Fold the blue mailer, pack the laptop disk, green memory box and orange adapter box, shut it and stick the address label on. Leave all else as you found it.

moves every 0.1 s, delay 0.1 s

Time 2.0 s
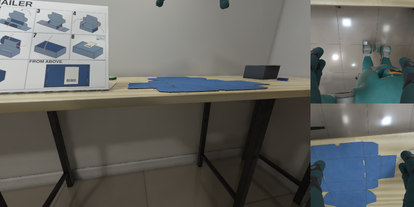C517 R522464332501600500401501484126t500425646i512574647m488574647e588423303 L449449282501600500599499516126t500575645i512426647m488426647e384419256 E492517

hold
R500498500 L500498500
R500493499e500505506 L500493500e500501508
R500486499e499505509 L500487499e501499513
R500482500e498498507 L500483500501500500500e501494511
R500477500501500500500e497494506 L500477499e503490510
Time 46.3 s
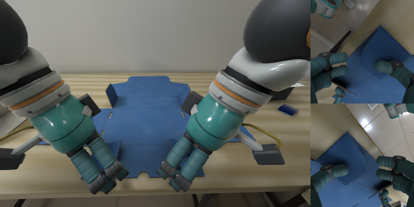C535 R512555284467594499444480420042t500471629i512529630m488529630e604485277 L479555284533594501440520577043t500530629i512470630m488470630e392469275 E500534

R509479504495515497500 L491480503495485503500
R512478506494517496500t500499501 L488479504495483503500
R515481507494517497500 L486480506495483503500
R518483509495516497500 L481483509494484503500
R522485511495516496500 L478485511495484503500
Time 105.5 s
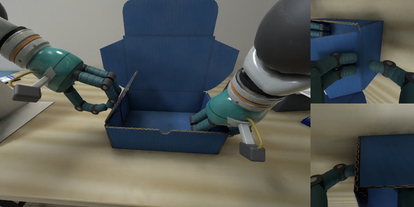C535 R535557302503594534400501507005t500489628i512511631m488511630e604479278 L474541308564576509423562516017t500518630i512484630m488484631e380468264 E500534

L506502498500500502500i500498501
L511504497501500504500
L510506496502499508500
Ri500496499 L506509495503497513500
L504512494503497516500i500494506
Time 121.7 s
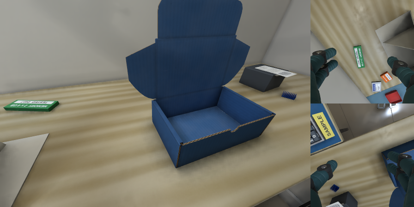C535 R588512289500600500400500500088t500447646i512552647m488552647e637445234 L429486324500600500474500403088t500553646i512448647m488448647e389432261 E500534

B502521483
B502517486
B501513489
B501510492
B501506495
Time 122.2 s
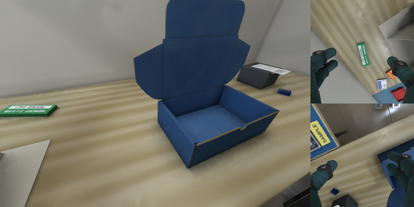C535 R588512289500600500400500500088t500447646i512552647m488552647e635445233 L429486324500600500474500403088t500553646i512448647m488448647e388432262 E500534

hold
hold
hold
hold
hold
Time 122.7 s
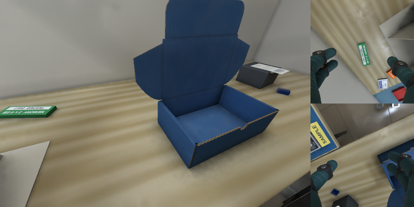C535 R588512289500600500400500500088t500447646i512552647m488552647e635445233 L429486324500600500474500403088t500553646i512448647m488448647e387432262 E500534

hold
hold
L499500500
L489503498500499500500
L478507496
L466510494500498500500
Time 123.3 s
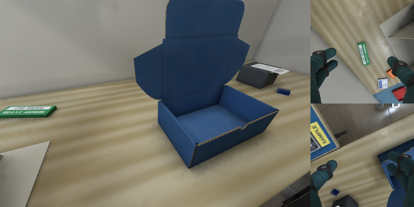C535 R588512289500600500400500500088t500447646i512552647m488552647e635445233 L428487324500600500475500403088t500553646i512448647m488448647e386432261 E500534

L458513493500497500500
L455514492500497500500
L454514492500497500500
L452514492500497500500e484505477
L452514492500497500500e487503479
